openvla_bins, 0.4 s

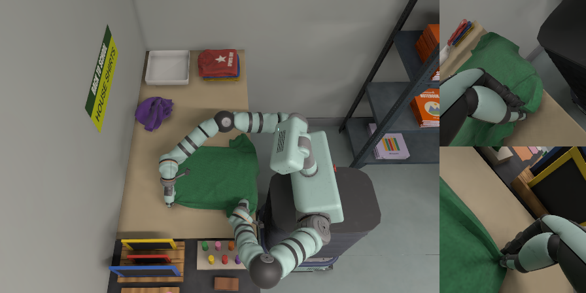R -209 247 1389, -4 52 86, -7 85 -52, 0, tips 12 31 105, 18 41 105, 6 40 106. L 109 279 1364, 10 51 85, -3 86 -51, 0, tips 13 -31 106, 19 -43 106, 4 -45 104. Base. Camera 2129, -1 -52 -86

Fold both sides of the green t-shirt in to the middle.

128 120 120 128 128 128 1 128 128 128 128 128 128 128 128 128 127 115 115 128 126 127 0 128 127 128 128 129 128 128 128 128 128 128 128
